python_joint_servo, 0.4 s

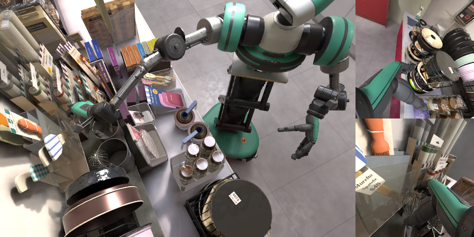R joints -68 134 30 34 80 -72 115, 516 -740 1187, 22 -37 -91, -49 -84 22, 85, tips 15 -3 124, 21 97 125, 4 97 125, -13 97 122, -27 94 107. L joints 21 30 -19 141 24 -90 115, 444 85 1195, 43 -77 -47, -71 -61 35, 96, tips 15 12 123, 21 -106 124, 4 -106 125, -13 -107 122, -28 -104 102. Torso joints 388. Camera 799 -276 2006, -42 -8 -90, -20 98 0
right.servo_j([-1.179, 2.339, 0.523, 0.585, 1.405, -1.259, 2.009])
right.gripper.move(0.085)
right.move_thumb(0.015, -0.003, 0.124)
right.move_index(0.021, 0.097, 0.125)
right.move_middle(0.004, 0.097, 0.125)
right.move_ring(-0.013, 0.097, 0.122)
right.move_little(-0.027, 0.094, 0.107)
left.servo_j([0.368, 0.521, -0.338, 2.457, 0.425, -1.577, 2.009])
left.gripper.move(0.096)
left.move_thumb(0.015, 0.012, 0.123)
left.move_index(0.021, -0.106, 0.124)
left.move_middle(0.004, -0.106, 0.125)
left.move_ring(-0.013, -0.107, 0.122)
left.move_little(-0.028, -0.104, 0.102)
torso.move(0.388)

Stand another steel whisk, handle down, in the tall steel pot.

right.servo_j([-1.182, 2.355, 0.481, 0.572, 1.448, -1.244, 2.007])
right.gripper.move(0.081)
right.move_thumb(0.015, 0.000, 0.124)
right.move_index(0.021, 0.094, 0.125)
right.move_middle(0.004, 0.093, 0.125)
right.move_ring(-0.013, 0.094, 0.122)
right.move_little(-0.027, 0.090, 0.109)
